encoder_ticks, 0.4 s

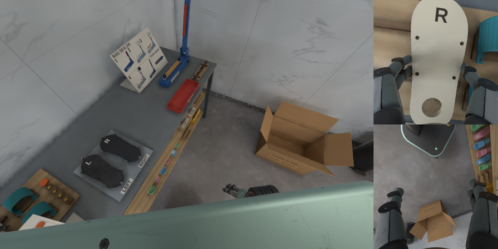R joints -51 0 135 0 -80 -32, 164 -237 927, 6 0 -100, 85 53 5, 126, tips 0 -75 146, 12 74 147, -12 74 147. L joints -30 57 43 91 -26 94, 152 795 852, 18 31 -93, 87 -50 0, 92, tips 0 57 146, 12 -53 147, -12 -53 147. Torso joints 901. Base. Camera 119 -6 1649, 54 -7 -84, -13 -99 0
1467,2052,3580,2052,1137,1686,126,0,-75,146,12,74,147,-12,74,147,1710,2701,2535,3086,1754,3121,92,0,57,146,12,-53,147,-12,-53,147,901,0,0,2048

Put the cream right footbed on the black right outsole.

1467,2052,3580,2052,1138,1686,126,0,-75,146,12,74,147,-12,74,147,1683,2715,2561,3090,1759,3146,78,0,35,146,12,-37,147,-12,-36,147,901,0,0,2048
